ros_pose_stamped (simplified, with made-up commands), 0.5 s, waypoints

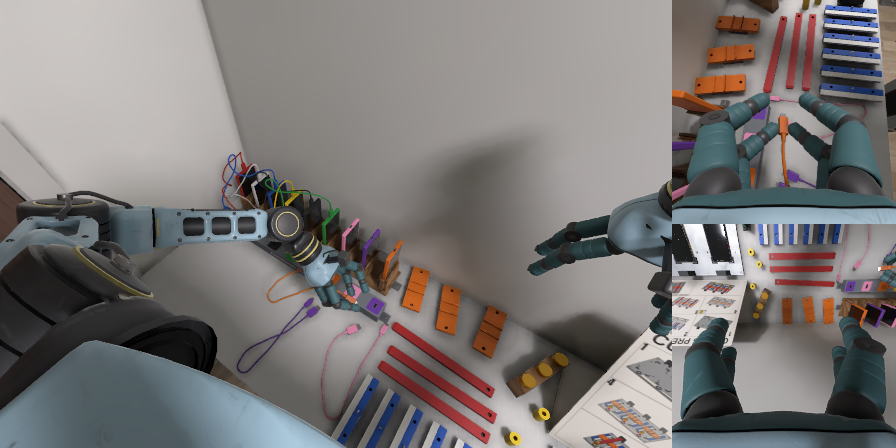R 453 -109 427, 0 0 -100, 0 100 0, 112, tips 19 -66 131, 19 66 131, -19 66 131, -19 -66 131. L 386 190 154, 10 -70 -71, -99 -13 -2, 29, tips 19 23 131, 19 -23 131, -19 -13 130, -19 12 130. Base. Camera 116 45 773, 52 36 -78, 57 -82 0
right_pose: {position: {x: 0.4532, y: -0.1090, z: 0.4268}, orientation: {x: 0.000, y: -1.000, z: 0.001, w: 0.001}}
right_gripper: {position: 0.1117}
right_thumb: {thumb_x: 0.0186, thumb_y: -0.0659, thumb_z: 0.1312}
right_index: {index_x: 0.0186, index_y: 0.0657, index_z: 0.1312}
right_middle: {middle_x: -0.0186, middle_y: 0.0657, middle_z: 0.1312}
right_ring: {ring_x: -0.0186, ring_y: -0.0657, ring_z: 0.1312}
left_pose: {position: {x: 0.3860, y: 0.1902, z: 0.1538}, orientation: {x: 0.692, y: -0.614, z: 0.290, w: 0.245}}
left_gripper: {position: 0.0291}
left_thumb: {thumb_x: 0.0186, thumb_y: 0.0228, thumb_z: 0.1313}
left_index: {index_x: 0.0186, index_y: -0.0226, index_z: 0.1312}
left_middle: {middle_x: -0.0186, middle_y: -0.0127, middle_z: 0.1302}
left_ring: {ring_x: -0.0186, ring_y: 0.0123, ring_z: 0.1302}
base: {forward: 0.0000, left: 0.0000, turn_left: 0.000}

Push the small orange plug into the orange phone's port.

right_pose: {position: {x: 0.4531, y: -0.1094, z: 0.4269}, orientation: {x: 0.000, y: -1.000, z: 0.000, w: 0.001}}
left_pose: {position: {x: 0.4384, y: 0.1686, z: 0.2098}, orientation: {x: 0.723, y: -0.682, z: 0.080, w: 0.067}}
left_index: {index_x: 0.0186, index_y: -0.0226, index_z: 0.1311}
left_middle: {middle_x: -0.0201, middle_y: -0.0052, middle_z: 0.1273}
left_ring: {ring_x: -0.0196, ring_y: 0.0048, ring_z: 0.1273}
